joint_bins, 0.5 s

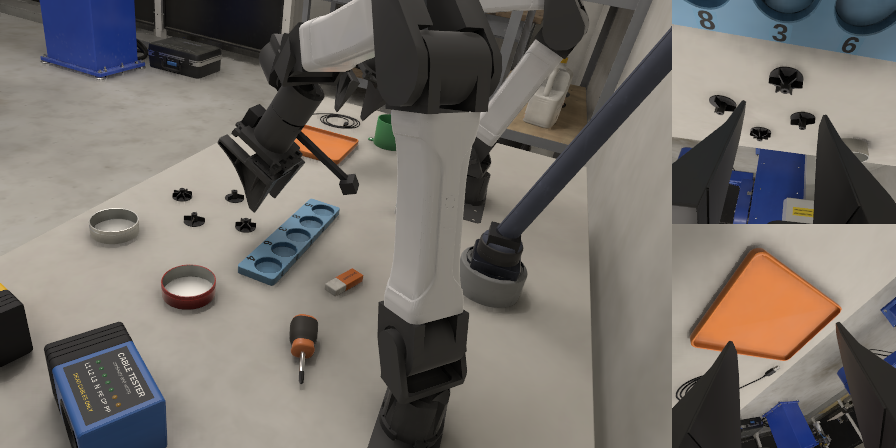R joints -9 -21 126 44 84 32, 333 -304 120, 52 2 -86, 54 77 34, 75. L joints 44 16 100 42 106 34, 362 39 66, 46 -6 -89, 13 99 0, 56. Camera 78 704 463, 21 -83 -51, -94 -32 14

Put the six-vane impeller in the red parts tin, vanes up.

128 128 128 128 128 128 255 119 155 121 114 121 119 190
